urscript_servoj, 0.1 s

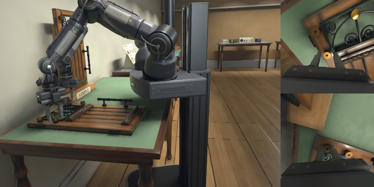R joints -6 63 6 86 -40 42 -49, 514 -87 47, -1 0 -100, -100 -1 1, 24. L joints -29 71 -46 85 37 42 106, 536 169 48, 0 0 -100, -79 -61 0, 42. Torso joints 579. Base. Camera 300 1126 385, -14 -95 -26, -99 16 -4
servoj([-0.1028, 1.0992, 0.1087, 1.5095, -0.6973, 0.7264, -0.8524]) # right
rq_move(199) # right
servoj([-0.5006, 1.2422, -0.8114, 1.4751, 0.6477, 0.7307, 1.8492]) # left
rq_move(158) # left
set_torso([0.579])
set_base([0.000, 0.000, 0.0000])

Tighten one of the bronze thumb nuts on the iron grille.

servoj([-0.1029, 1.1020, 0.1071, 1.5083, -0.6992, 0.7213, -0.8517]) # right
rq_move(214) # right
servoj([-0.4989, 1.2451, -0.8106, 1.4714, 0.6480, 0.7305, 1.8502]) # left
rq_move(175) # left
set_base([0.000, 0.000, 0.0002])
